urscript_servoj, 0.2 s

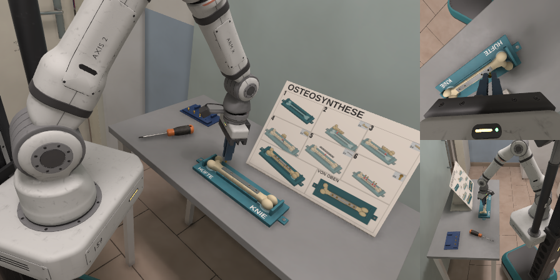R joints -47 26 120 0 34 -163, 364 328 89, 0 0 -100, -51 86 0, 7. Torso joints 544. Base. Camera 433 -363 596, -15 82 -56, 96 26 12
servoj([-0.8220, 0.4506, 2.0949, 0.0003, 0.5971, -2.8510])
rq_move(238)
set_torso([0.544])
set_base([0.000, 0.000, 0.0000])

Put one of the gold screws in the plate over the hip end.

servoj([-0.8150, 0.4673, 2.1028, -0.0022, 0.5735, -2.8722])
rq_move(255)
set_base([0.000, 0.000, -0.0007])
